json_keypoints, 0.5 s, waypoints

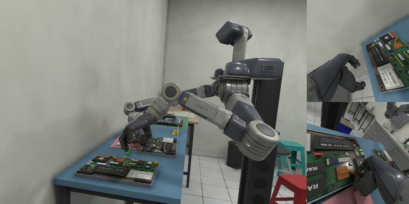R 500 6 14, -7 -2 -100, -74 67 4, 0, tips 18 34 106, 19 54 108, 7 45 62, -10 42 56, -22 42 51. L 433 427 152, 0 0 -100, -98 -20 0, 52, tips 15 -13 124, 24 -80 125, 7 -80 125, -10 -40 66, -22 -39 60. Base. Camera 260 1132 404, 17 -98 -11, -98 -18 7
{"right": {"points": [508.0, 7.7, 134.1, 507.4, -0.9, 14.0, 492.6, 12.5, 14.8], "thumb": [17.8, 34.5, 106.0], "index": [18.9, 53.5, 107.6], "middle": [6.8, 45.2, 62.3], "ring": [-10.1, 42.4, 55.8], "little": [-22.1, 42.3, 51.0]}, "left": {"points": [433.5, 426.7, 272.3, 398.3, 419.6, 152.3, 468.5, 433.9, 152.2], "thumb": [15.0, -13.2, 124.1], "index": [23.9, -79.9, 125.2], "middle": [6.6, -79.9, 125.4], "ring": [-10.2, -40.0, 66.1], "little": [-21.6, -39.0, 59.6]}, "base": [0.0, 0.0, 0.000]}

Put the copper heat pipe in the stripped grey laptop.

{"right": {"points": [507.5, 8.8, 129.4, 509.2, -2.0, 9.2, 489.7, 15.4, 10.2], "thumb": [17.9, 30.2, 106.6], "index": [18.9, 57.7, 107.6], "middle": [6.8, 44.4, 63.1], "ring": [-10.6, 41.9, 56.5], "little": [-21.4, 41.5, 51.5]}, "left": {"points": [434.3, 427.3, 271.9, 398.7, 420.2, 152.0, 469.3, 434.5, 151.8], "thumb": [15.0, -12.6, 124.2], "ring": [-10.3, -39.9, 66.1], "little": [-21.4, -39.5, 59.7]}, "base": [0.1, 0.0, 0.000]}
